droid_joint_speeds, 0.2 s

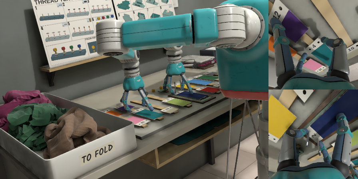R joints 79 31 -80 93 81 -81 -1, 440 -65 35, 0 0 -100, 18 98 0, 42, tips 0 -28 123, 77 0 121, 0 27 123, -78 0 121. L joints 84 48 -90 95 -90 71 -38, 477 182 40, 0 -1 -100, -20 -98 1, 57, tips 0 36 124, 92 0 112, 0 -35 123, -91 0 113. Torso joints 414. Base. Camera -318 1101 456, 63 -73 -27, -77 -62 -13

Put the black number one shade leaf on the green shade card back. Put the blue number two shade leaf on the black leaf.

[0.04, 0.02, 0.03, 0.03, 0.04, -0.04, 0.01, 0.57, 0.000, -0.058, 0.010, 0.054, 0.000, -0.036, 0.000, 0.075, 0.015, -0.043, 0.000, -0.029, -0.04, -0.03, -0.02, -0.03, -0.04, -0.04, 0.00, 0.54, 0.000, 0.000, 0.000, 0.000, 0.000, 0.000, 0.000, 0.000, 0.000, 0.000, 0.000, 0.000, 0.000, 0.000, 0.000, 0.00]
